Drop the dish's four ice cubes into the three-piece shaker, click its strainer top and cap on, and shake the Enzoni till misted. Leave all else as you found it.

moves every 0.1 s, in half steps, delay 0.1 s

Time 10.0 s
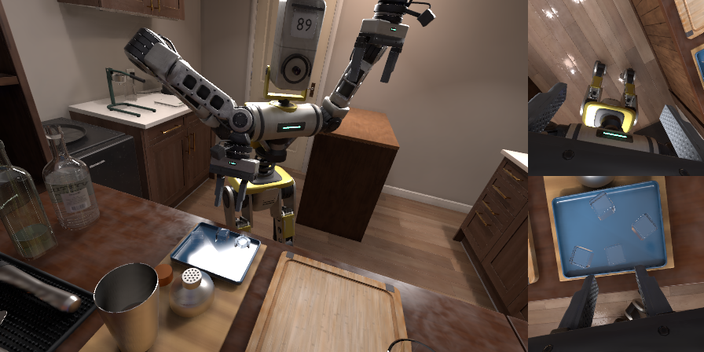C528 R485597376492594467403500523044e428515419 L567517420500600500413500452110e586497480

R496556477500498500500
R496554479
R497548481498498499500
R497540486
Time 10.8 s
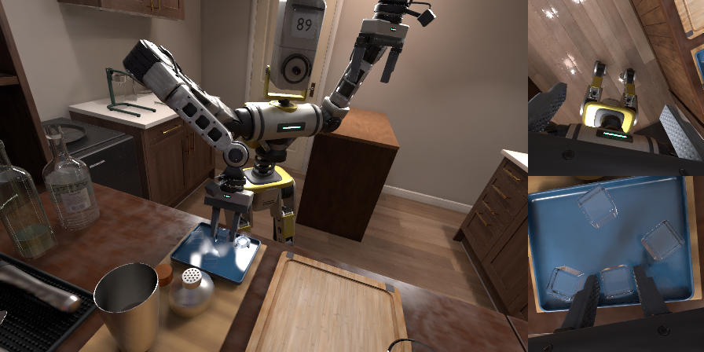C528 R484614369493594466402500521040e432521407 L567517420500600500412500452110e586497480

R500500500500500500460
R500500500
hold
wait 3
R500478500
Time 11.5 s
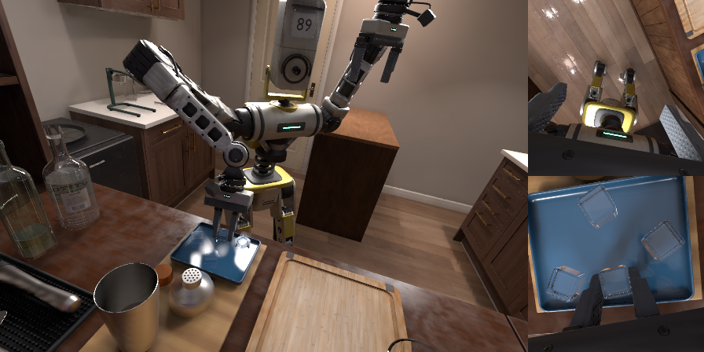C528 R484614370493594466402500521029e432521407 L567517420500600500413500452110e586497480

R498452499
R496432494497500501500
R493422484
R484428459496500500500
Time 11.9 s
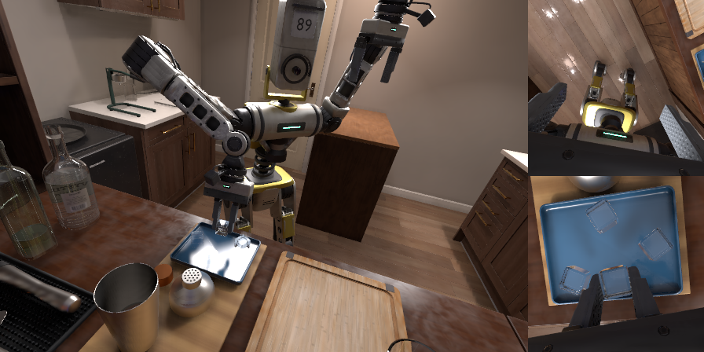C528 R483605369492594466402500521029e429519413 L567517420500600500413500452110e586497480

R473444433493500501500
R465458419493500501500
R464464412493500501500
R462466412493500501500
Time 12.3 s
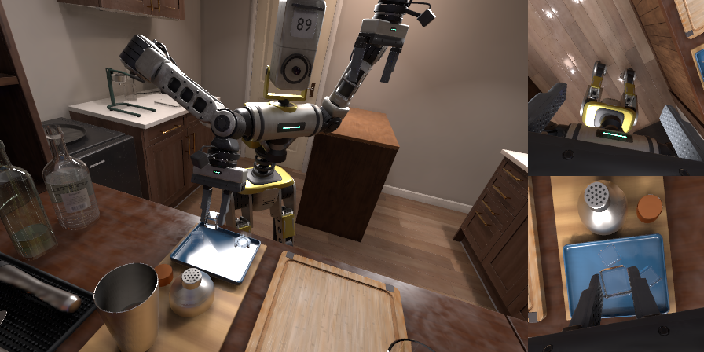C528 R478592356492592462402500521029e426519416 L567517420500600500413500452110e586497480

R462468412493500501500
R464468412492500503500
R464468412492500503500
R464468412493500501500
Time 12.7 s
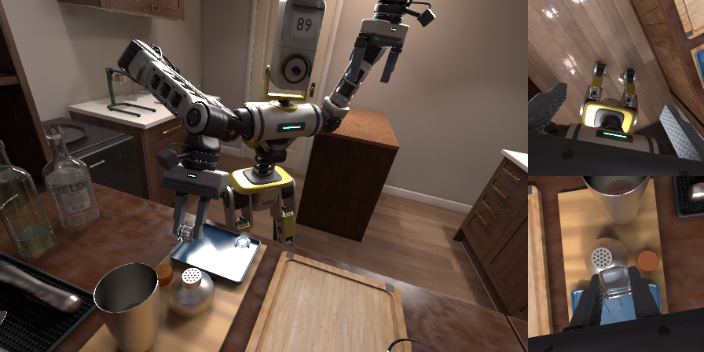C528 R469585337491590458402500521029e426522413 L567517420500600500412500452110e586497480

R464472412491500501500
R464482417
R468492425493500501500
R477502439493500501500
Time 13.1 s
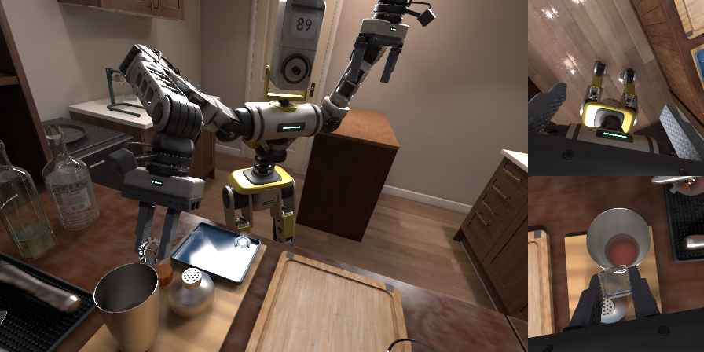C528 R460579318490588454402500521029e430524406 L567517420500600500412500452110e586497480

R483506457
R492504477
hold
R500500500
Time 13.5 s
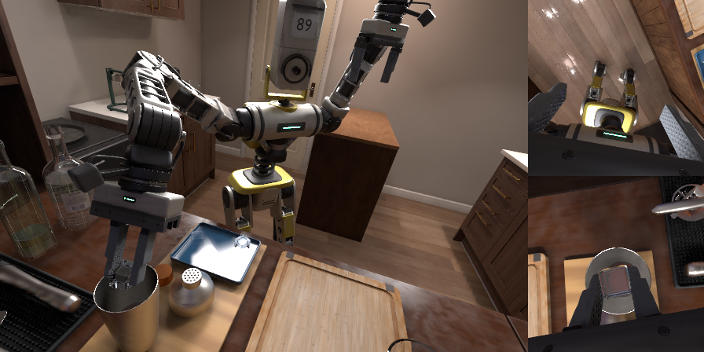C528 R456580308489587452402500521029e434526401 L567517420500600500413500452110e586497480

hold
R500500500500500500515
hold
hold
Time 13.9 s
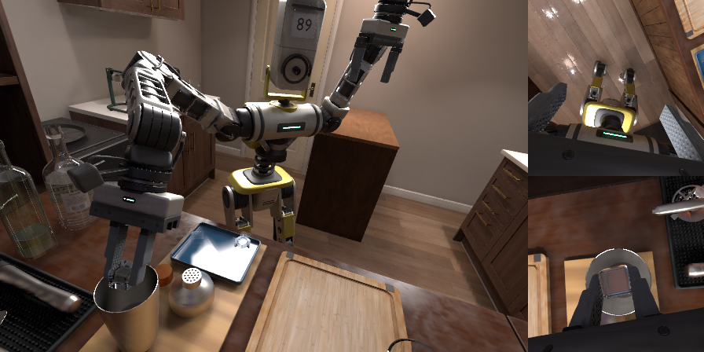C528 R456579308489587451402500521040e434526401 L567517420500600500413500452110e586497480

hold
hold
hold
hold
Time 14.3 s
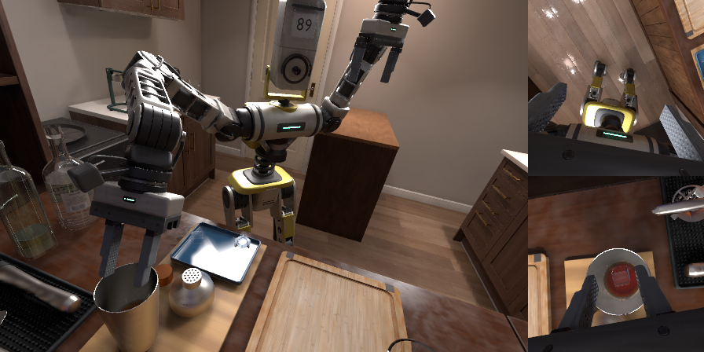C528 R456579308489587451402500521044e434526401 L567517420500600500413500452110e586497480

hold
hold
hold
R513498522502496501500
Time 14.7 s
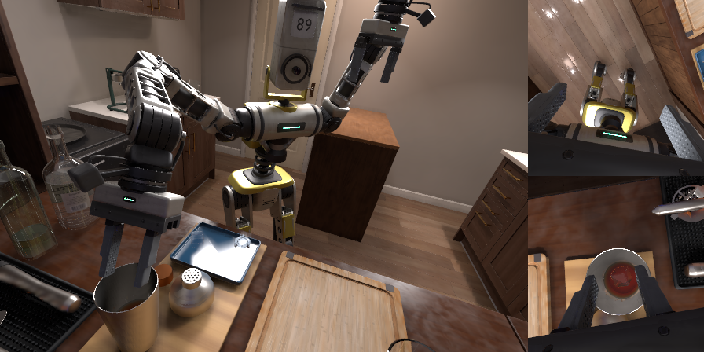C528 R456579308489587451402500521044e434526401 L567517420500600500412500452110e586497480

R526496547504492500500
R537498570504488500500
R543506586509484499500
R547520594511482500500
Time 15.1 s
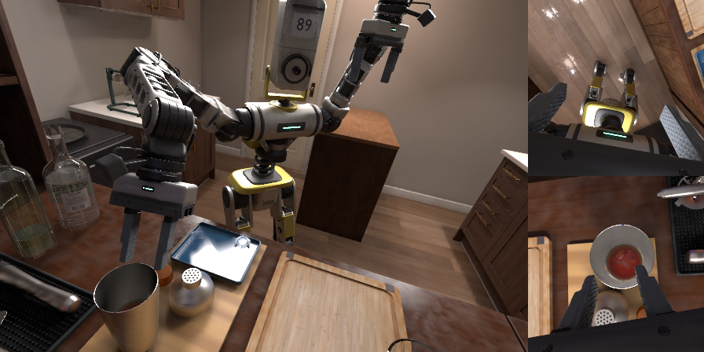C528 R461579318492588453401499515044e430524406 L567517420500600500413500452110e586497480

R547534594511480500500
R542550590511480500500
R537560586511482500500
R534564578512482498500
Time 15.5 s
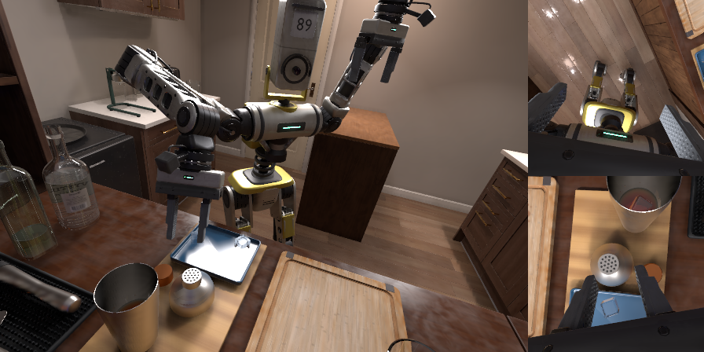C528 R472586338499591459400499501044e424525412 L567517420500600500413500452110e586497480

R530562570509484499500
R524550555507488499500
R517536539506490500500
R509520521
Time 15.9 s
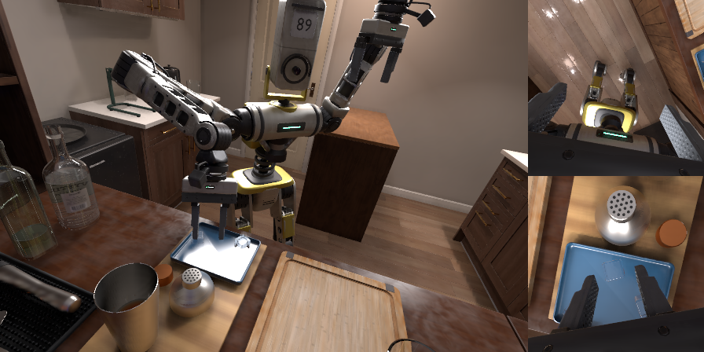C528 R478599353504593464401500489044e421528413 L567517420500600500413500452110e586497480

hold
hold
hold
hold
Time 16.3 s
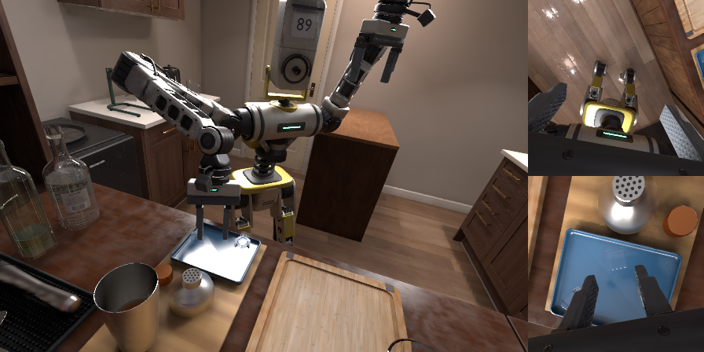C528 R480601355504594466401499487044e421528413 L567517420500600500412500452110e586497480

hold
R501502498
R501512492
R500526485500502500500
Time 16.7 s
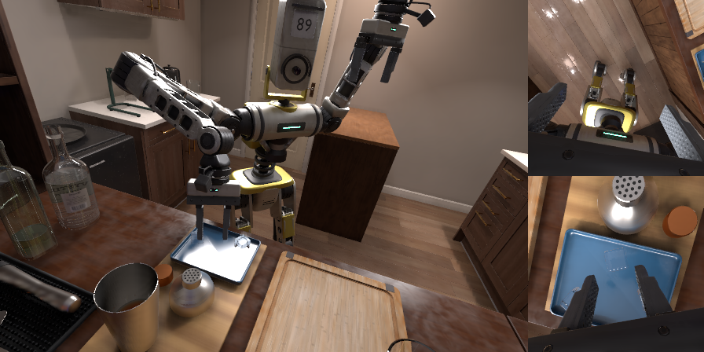C528 R480602355504594466401499487044e421528413 L567517420500600500413500452110e586497480

R501534481
R501536481501502498500
R502534484
R503528488
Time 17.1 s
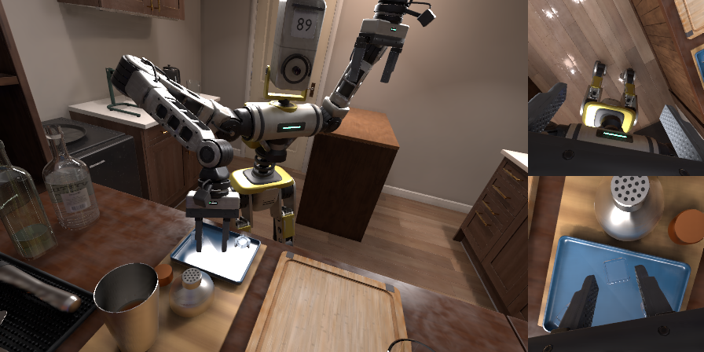C528 R480608351504594466401500488044e423530408 L567517420500600500413500452110e586497480

R500514494
hold
hold
R500500500500500500460
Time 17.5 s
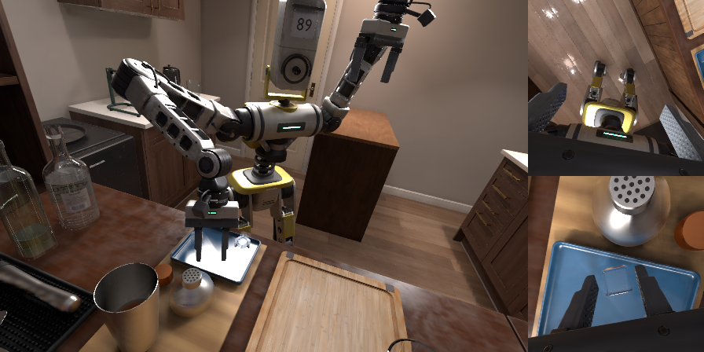C528 R480612350504594466401500488044e424531406 L567517420500600500413500452110e586497480

R500502500500500500460
R500500500500500500467
hold
hold
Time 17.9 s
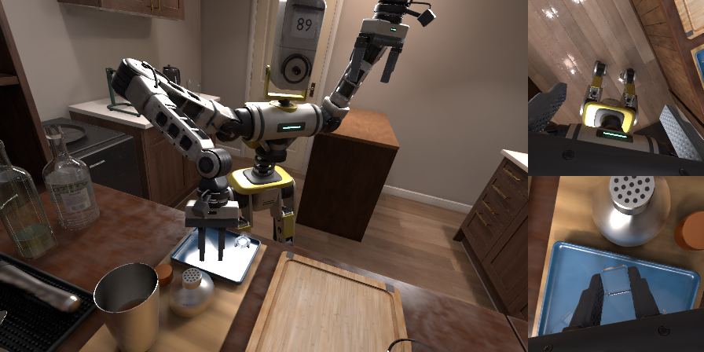C528 R480612350504594466401500488029e424531406 L567517420500600500413500452110e586497480

hold
R500476500497502501500
R498450499
R496426494498504499500
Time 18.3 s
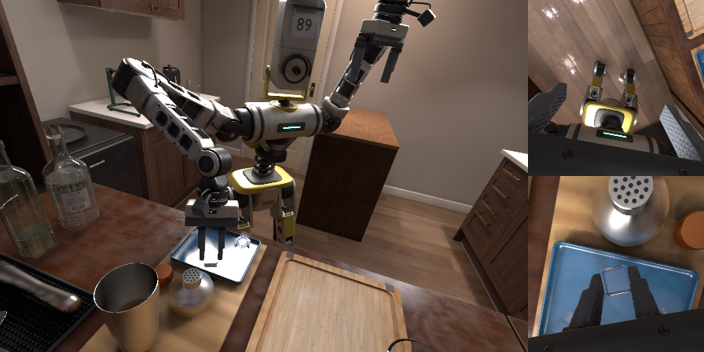C528 R480610350504594466401500489029e424530407 L567517420500600500413500452110e586497480

R492414482496504500500
R479416460494506500500
R467426437492508499500
R459436424491510501500
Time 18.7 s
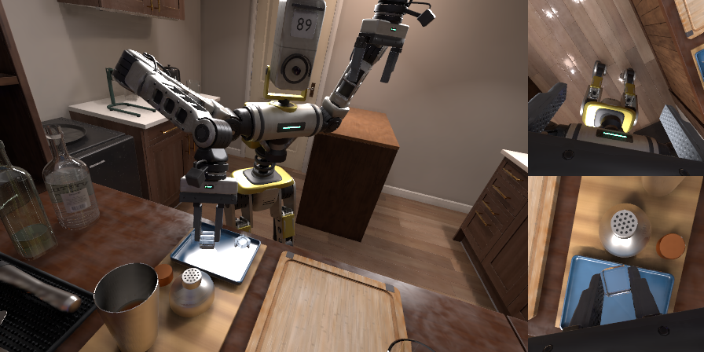C528 R477593345503593462400500492029e422527412 L567517420500600500413500452110e586497480

R456442420491510501500
R457446418489510500500
R456454416489510500500
R454476415491510501500
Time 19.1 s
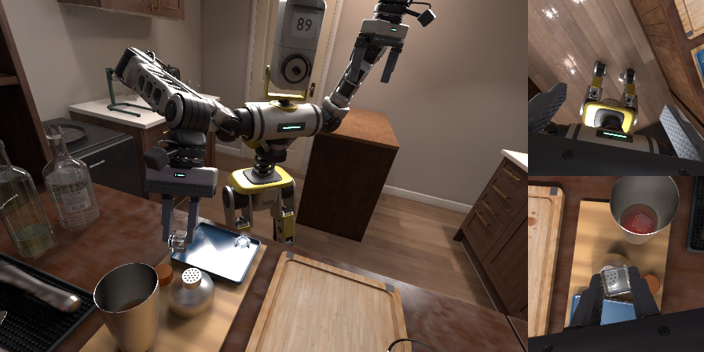C528 R468579328500590456400500499029e425525410 L567517420500600500413500452110e586497480

R456496420491508501500
R465506437491506501500
R475508455494506500500
R488506476
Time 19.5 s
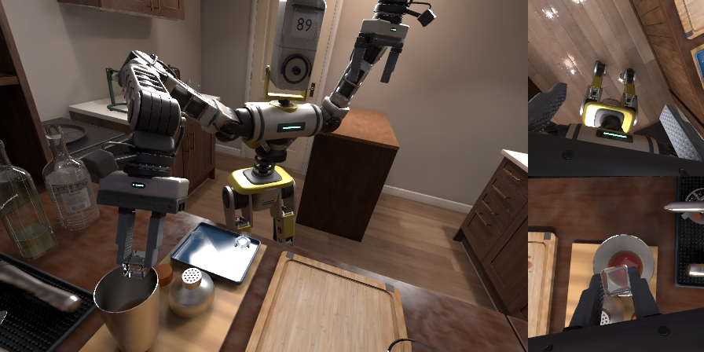C528 R458577312497587452400500506029e430527404 L567517420500600500413500452110e586497480

hold
hold
hold
R500500500500500500515
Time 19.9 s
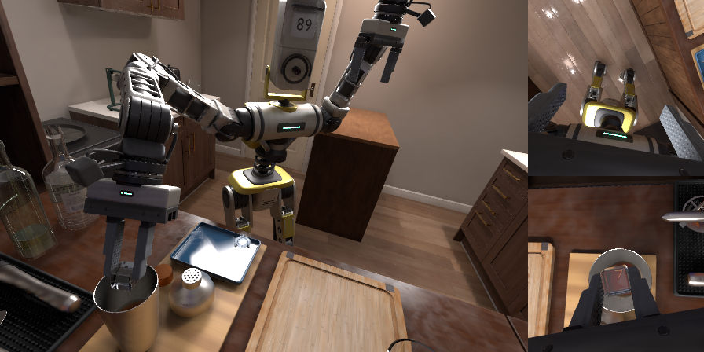C528 R457577309496587450400500507029e431527402 L567517420500600500413500452110e586497480

hold
hold
hold
hold
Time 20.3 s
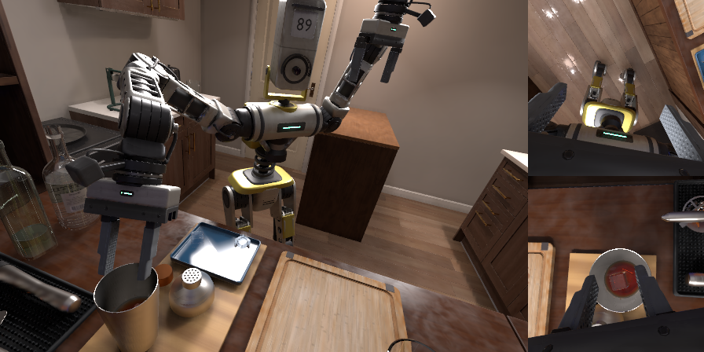C528 R457577309496587450400500507044e431527402 L567517420500600500413500452110e586497480

hold
hold
hold
hold
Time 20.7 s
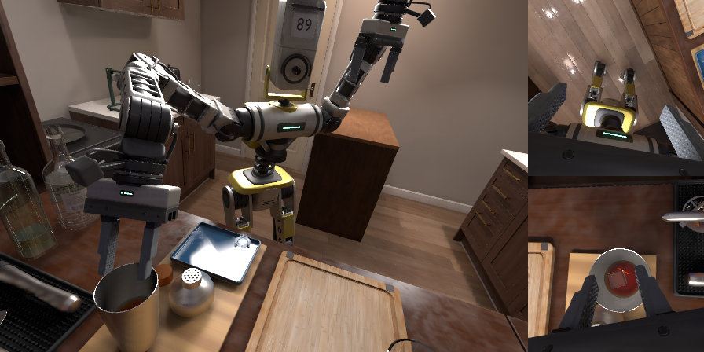C528 R457577309496587450400500507044e431527402 L567517420500600500413500452110e586497480

hold
R506498524502498501500
R510498549502494501500
R514500572504492500500
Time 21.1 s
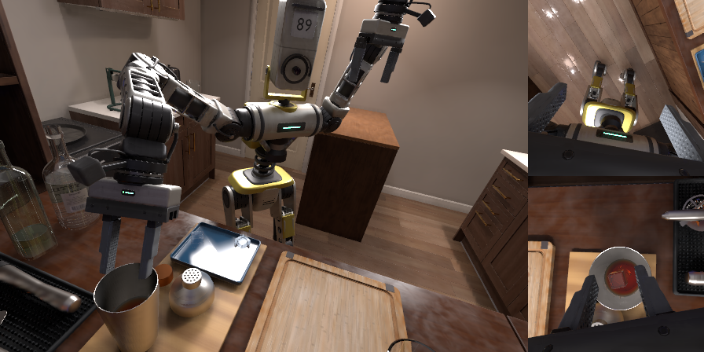C528 R457577310497587451400500507044e430527404 L567517420500600500413500452110e586497480

R517510588506492500500e451512543
R519522598508490501500
R518532600511488500500
R519540598511486500500
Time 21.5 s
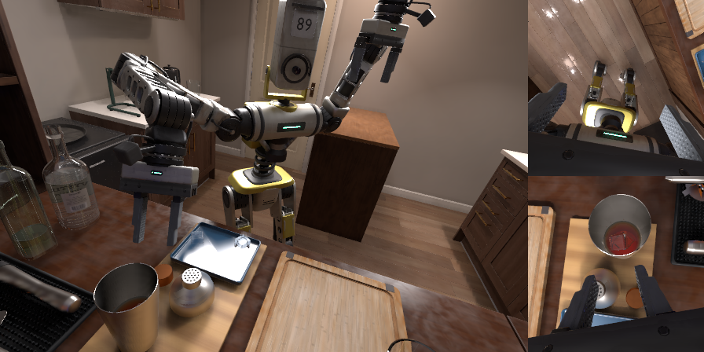C528 R461579329500589454400499500044e420529413 L567517420500600500412500452110e586497480

R518546595510488502500
R515548597510488502500
R516548595509488499500
R516546590509490499500e486494540
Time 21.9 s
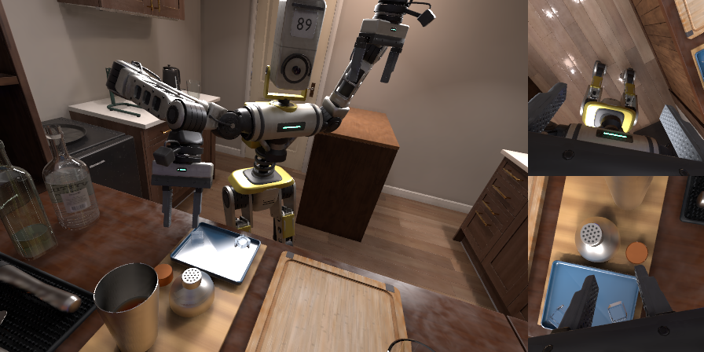C528 R465589350503592460401499490044e411535422 L567517420500600500413500452110e586497480

R512542582508490501500
R511532565508492501500
R508524546506494500500
R503514525
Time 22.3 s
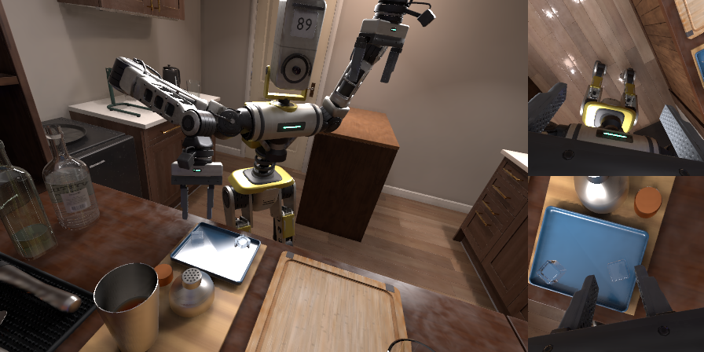C528 R469597367506593465402500483044e409533430 L567517420500600500413500452110e586497480

hold
hold
hold
R499518491500498500500
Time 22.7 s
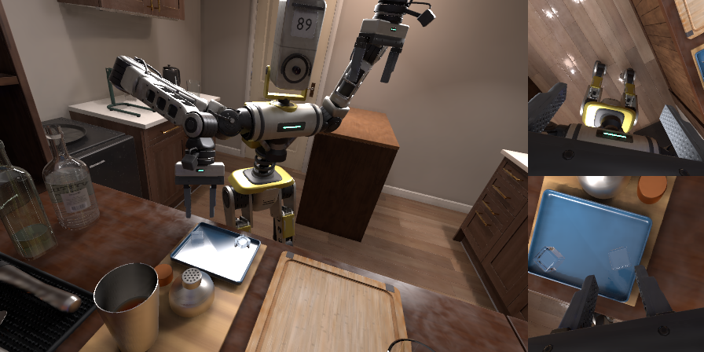C528 R469599371506594466402500481044e409533431 L567517420500600500413500452110e586497480

R496534483500494500500
R495538481500492500500
R498534484500494500500
R500528489
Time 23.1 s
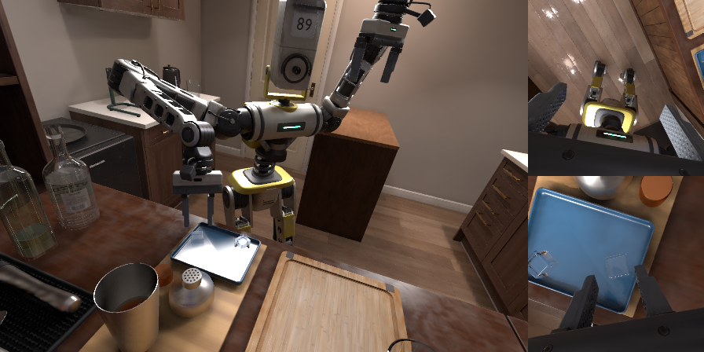C528 R469605368508594467402500478044e409535428 L567517420500600500413500452110e586497480

R501524492
R501522492
R501518492
R501510496
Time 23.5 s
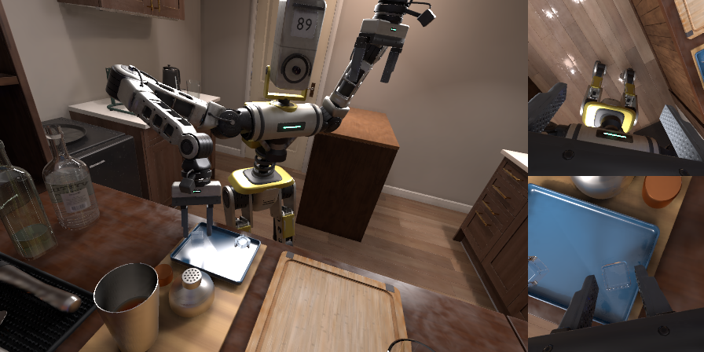C528 R469610366508594467403500477044e409538425 L567517420500600500413500452110e586497480

hold
hold
R500500500500500500460
R500500500500500500460
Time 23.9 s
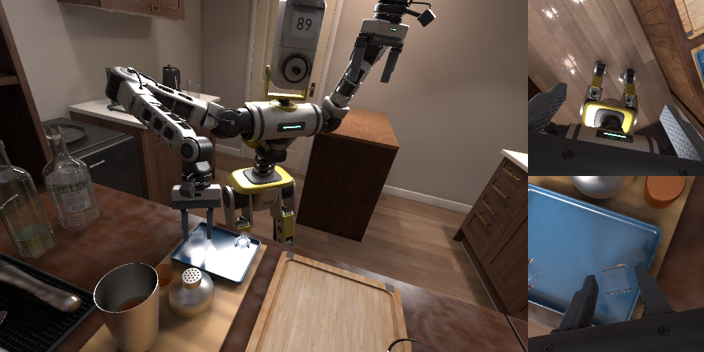C528 R469612365508594467403500477044e409539424 L567517420500600500413500452110e586497480

R500500500500500500460
hold
hold
hold
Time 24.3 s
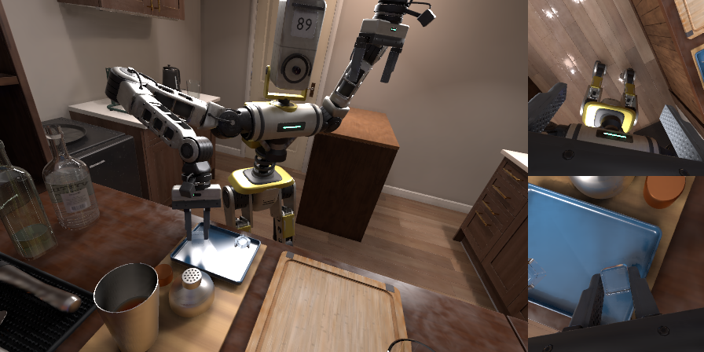C528 R469612365508594467403500477029e409539424 L567517420500600500413500452110e586497480

R499478497
R497456490
R495440474498502499500
R492434456496504499500
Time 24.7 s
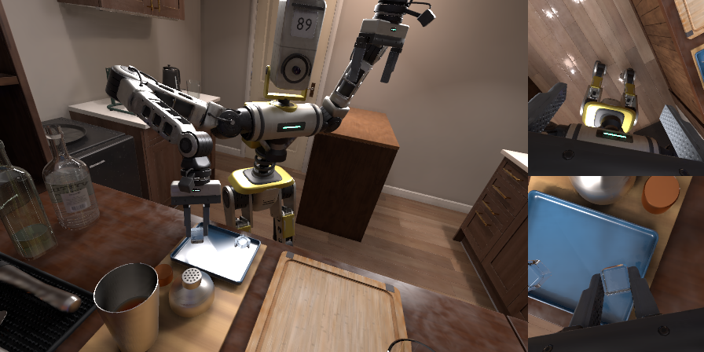C528 R468607364508594467403500477029e409538425 L567517420500600500412500452110e586497480

R489434440494510500500
R488438428493514501500
R485442423492514499500e518498466
R483446418492514499500e523484470
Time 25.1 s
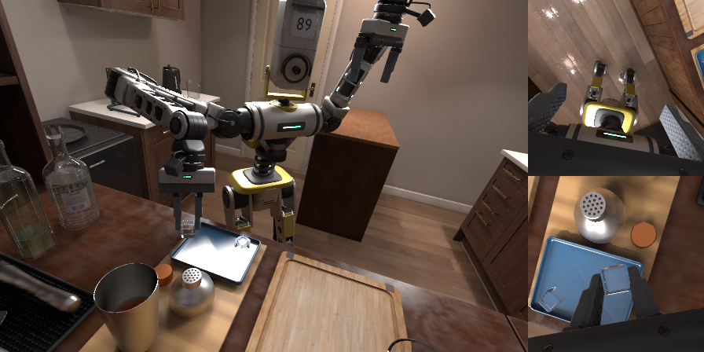C528 R466593352506593463401499483029e410539421 L567517420500600500412500452110e586497480

R484448416489514500500
R485452414489514500500
R482460411490516498500
R482468409490514498500
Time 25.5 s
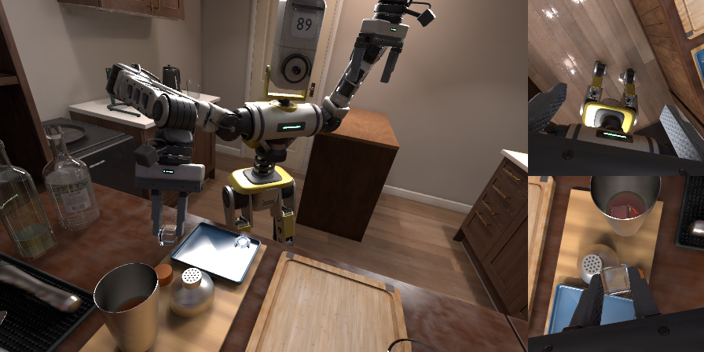C528 R462582334502590457400499494029e416534414 L567517420500600500413500452110e586497480

R483480412492512499500
R484490421493510501500
R487500437493508501500
R490504455494506500500
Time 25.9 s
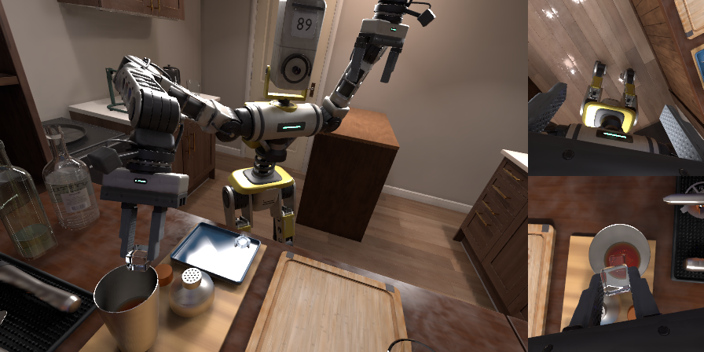C528 R458577315498588452400500504029e426529405 L567517420500600500412500452110e586497480

R494504476
R499500493
hold
hold
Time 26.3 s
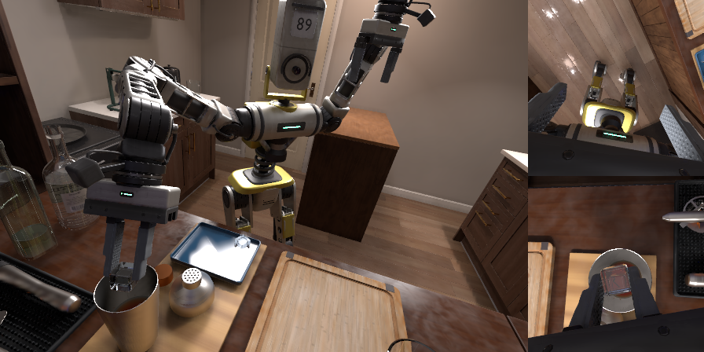C528 R457578308497587450400500507029e430529402 L567517420500600500412500452110e586497480

R500500500500502500515
hold
hold
hold
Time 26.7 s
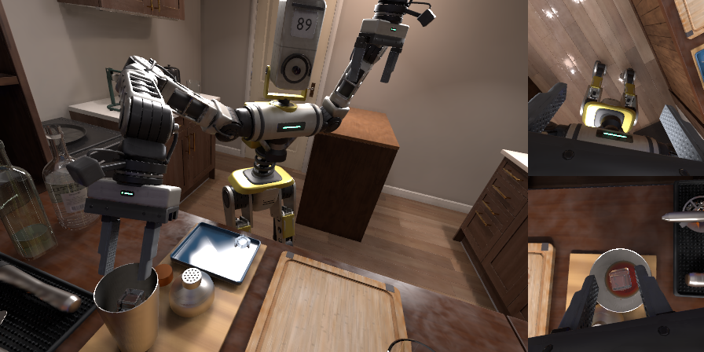C528 R457577308496587450400500508044e430529402 L567517420500600500413500452110e586497480

hold
hold
hold
hold
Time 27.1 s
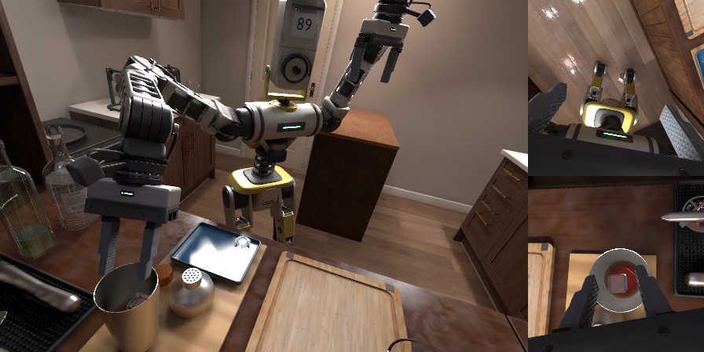C528 R457577308496587450400500508044e430529402 L567517420500600500413500452110e586497480

hold
hold
R512498520502506501500
R527496541503512499500
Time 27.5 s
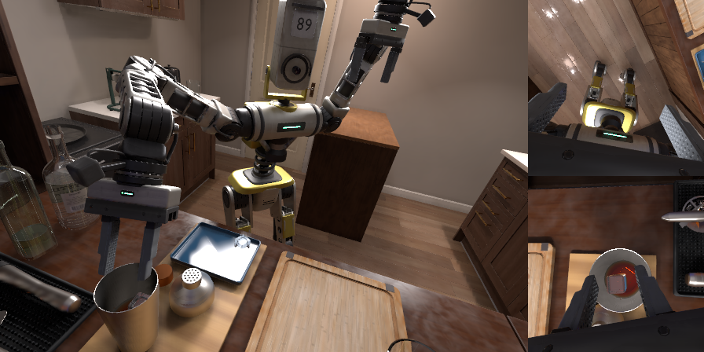C528 R457577308496587450400500508044e430529402 L567517420500600500413500452110e586497480

R541500559503518497500
R549508571505522498500
R553518577507526499500
R555526582508530497500
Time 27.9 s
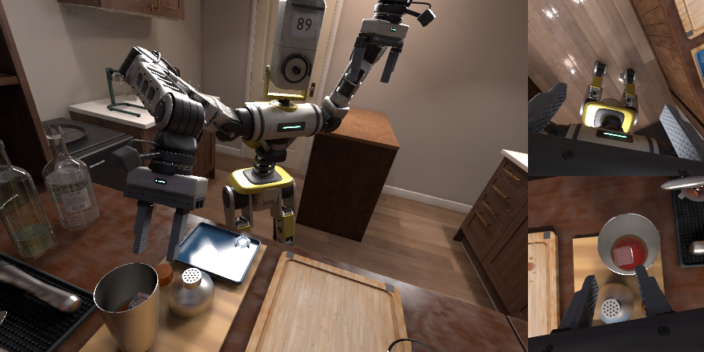C528 R465578320491588453402501520044e430523406 L567517420500600500413500452110e586497480

R555534582508532497500
R554540580508530497500e524488494
R555542578508528497500e517502483
R553544577508528497500e519508475
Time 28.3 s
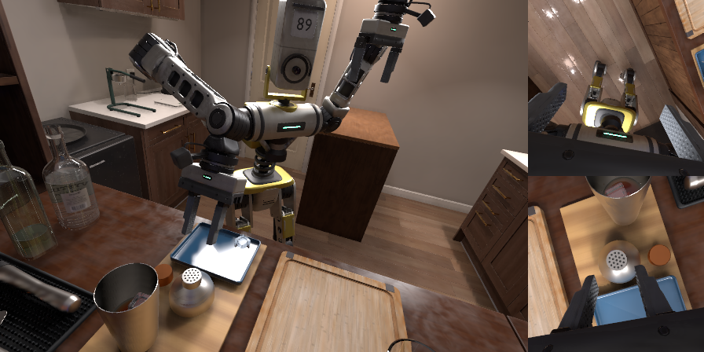C528 R478585338483590460409501542044e436517407 L567517420500600500413500452110e586497480

R553544577508528497500e524510471
R554544575506528496500e530512469
R551540572506528496500e530518467
R547536566506524496500e527524464
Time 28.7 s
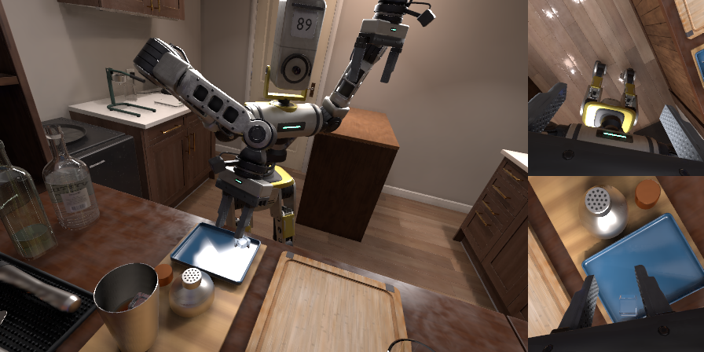C528 R490595355478592469420501560044e441519401 L567517420500600500413500452110e586497480

R538528552505518498500e526518472
R526520536505514498500e521512480
R513512520e511508489
R504504506501502498500e501504496
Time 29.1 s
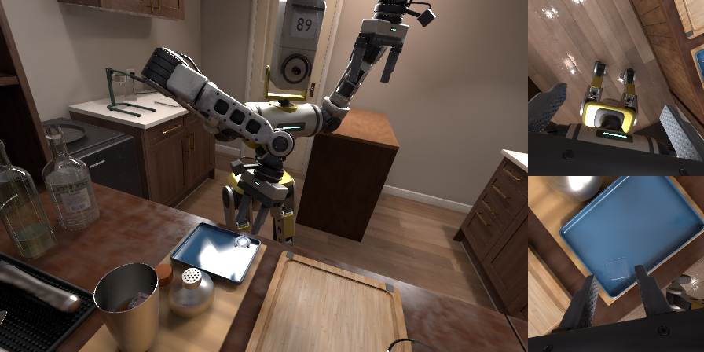C528 R499601367475594476430500572044e447523395 L567517420500600500413500452110e586497480

hold
R500500500
R500502500
R497516497
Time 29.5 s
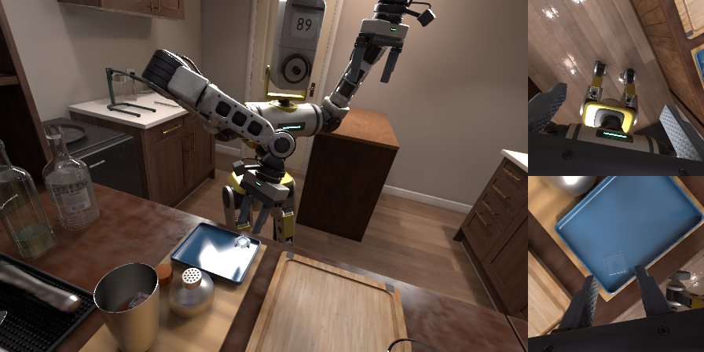C528 R499601368475594476431500572044e447523395 L567517420500600500412500452110e586497480

R493532491
R490542487500498500500
R490544487
R491540490500498500500
